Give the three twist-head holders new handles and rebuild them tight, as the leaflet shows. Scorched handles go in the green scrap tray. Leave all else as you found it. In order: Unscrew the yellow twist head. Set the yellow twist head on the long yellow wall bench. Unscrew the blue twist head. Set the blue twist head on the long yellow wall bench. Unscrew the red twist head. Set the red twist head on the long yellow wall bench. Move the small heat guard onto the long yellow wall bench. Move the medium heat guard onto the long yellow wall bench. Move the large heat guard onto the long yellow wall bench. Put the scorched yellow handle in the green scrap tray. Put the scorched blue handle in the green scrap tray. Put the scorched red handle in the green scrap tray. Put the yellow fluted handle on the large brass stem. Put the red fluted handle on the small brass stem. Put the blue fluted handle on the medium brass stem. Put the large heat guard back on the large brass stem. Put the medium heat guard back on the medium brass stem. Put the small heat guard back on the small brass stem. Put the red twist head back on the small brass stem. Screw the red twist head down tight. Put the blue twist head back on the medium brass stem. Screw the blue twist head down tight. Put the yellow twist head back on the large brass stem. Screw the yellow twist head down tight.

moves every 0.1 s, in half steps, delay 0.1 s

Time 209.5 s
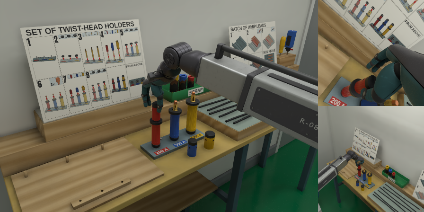C525 R492596456500600500441500581042t514517622i524574623m506574623r491532578l482532570e529550417

R518500464t501503500
R528500484t498499500
R533500506t498497500
R533502520
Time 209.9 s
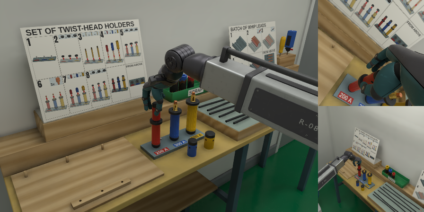C525 R495596449499600501441499581036t517523622i524574623m506576623r491532578l482532570e532550412

R535502524t499499500m499494499
R533502524m499491498
R526500529m499491498
R512500531i498492499m500496499
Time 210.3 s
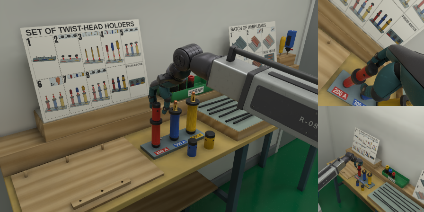C525 R501596454499600501441499581042t515521622i525581623m506575623r491532578l482532570e538550415

R486502532i499492499m500501500
R461502527i500498500
R459500511i500501500m500502501
R469500492
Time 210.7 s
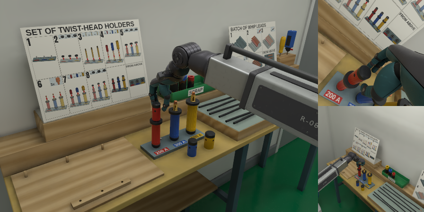C525 R498596459500600500441500581036t515521622i523572623m506573622r492532578l482532570e535550421

R469500482i500501500
R469500478t507507500
R482500468t509511500
R501500458t506511499
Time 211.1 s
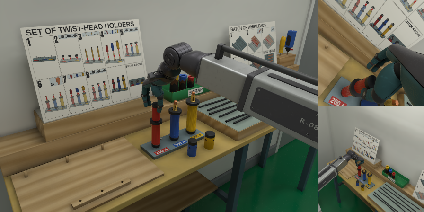C525 R492596456500600500441500581042t514517622i523574623m506574623r491532578l482532570e529550417

R518500464t501503499
R528500484t498499500
R531500506t498497500
R533502520
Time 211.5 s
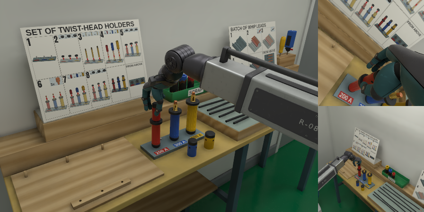C525 R495596449499600501441499581036t516523622i523574623m507575623r491532578l482532570e532550412

R535502526
R533500524m499492498
R526500527m499492498
R512502531i498492500m500497499
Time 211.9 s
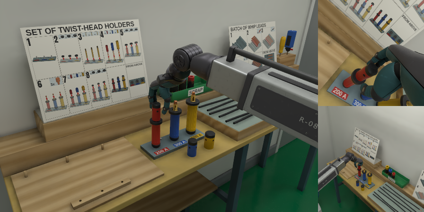C525 R501596454499600501441499581042t515521622i525580623m506575623r491532578l482532570e537550416

R486502534i499492500m500501500
R461500529i500497500
R459500509i500501500
R468500490
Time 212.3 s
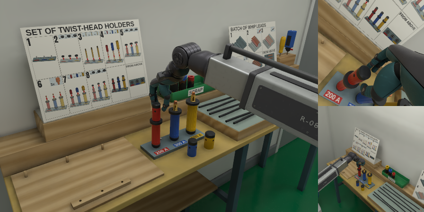C525 R498596460500600500441500581037t515521622i524572623m506573622r491532578l482532570e535550421

R469500482t504505500
R469500480t507507500
R482502468t510510500
R499502456t509512499
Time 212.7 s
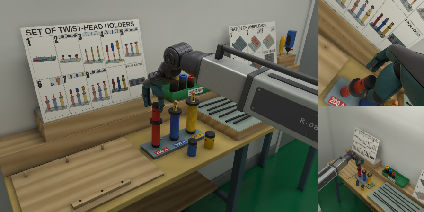C525 R493596457500600500441500581046t510513623i523574623m506574622r492532578l482532570e530550419

R516500464t503505499
R528498484t499499500
R533500506t497497500
R529502519
